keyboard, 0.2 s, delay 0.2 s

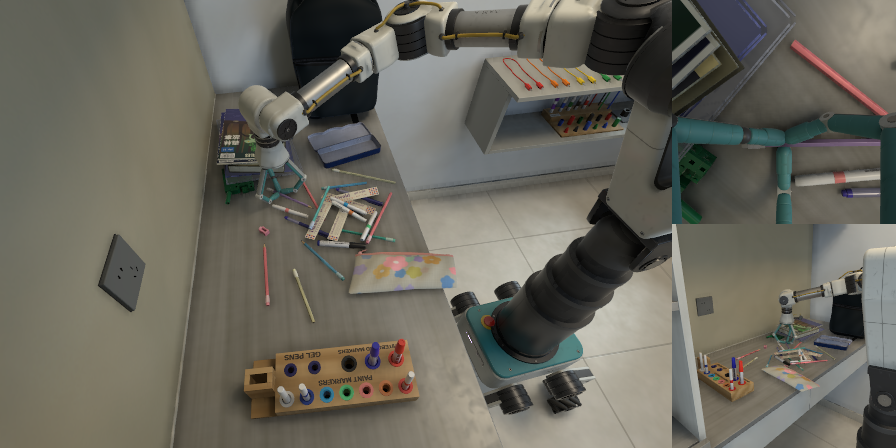R -176 716 654, -1 100 0, 50 0 -87, 3, tips 0 -5 167, 6 3 167, -11 6 167. Base. Camera 697, -2 79 61, 100 3 0

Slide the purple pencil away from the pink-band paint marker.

> z22 thumb 0 -1 0
